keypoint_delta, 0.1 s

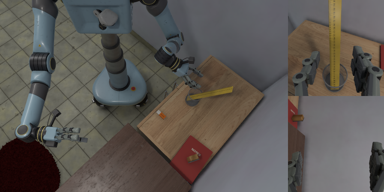R -234 809 156, 100 1 -8, 1 -100 0, 104. L 284 901 456, 81 46 -35, -39 0 -92, 56. Camera 1139, 1 92 38, 100 -1 0

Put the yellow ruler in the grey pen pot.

R500500500 L493496503500500500500500500
